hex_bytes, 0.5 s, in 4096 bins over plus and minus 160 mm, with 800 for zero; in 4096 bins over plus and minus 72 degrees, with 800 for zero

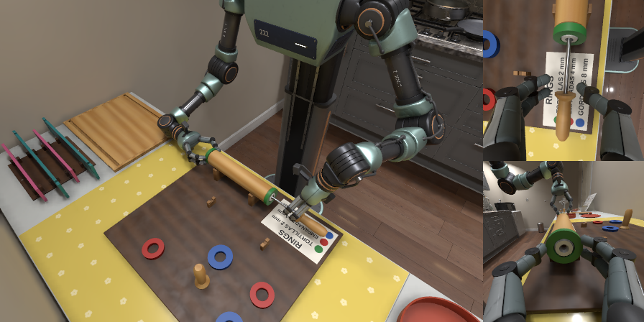R -116 694 707, 73 0 -68, -68 0 -73, 50, tips 0 -34 146, 12 33 146, -12 34 146. L 151 665 462, -33 93 15, 65 11 75, 40, tips 0 29 145, 12 -28 146, -12 -28 146. Base. Camera 767, 0 72 70, 100 1 0

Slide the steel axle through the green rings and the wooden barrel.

800800800800800800B848008008008008008008008008005C280D75678CA177CEAF2800800800800800800800800800800800800
